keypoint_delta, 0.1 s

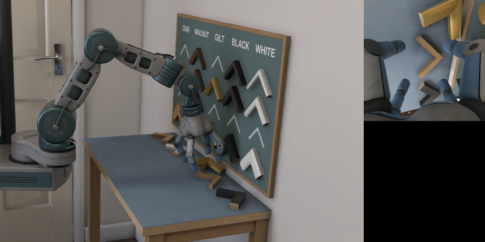R 94 559 1569, 23 97 9, 90 -18 -40, 99, tips 0 -59 157, 59 0 158, 0 59 157, -59 0 158. Base. Camera 641, 1 27 96, 100 -5 0

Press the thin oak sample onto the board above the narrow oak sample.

R526518498456493485469521483t500500500i501500500m500500500r500500500 B500500500
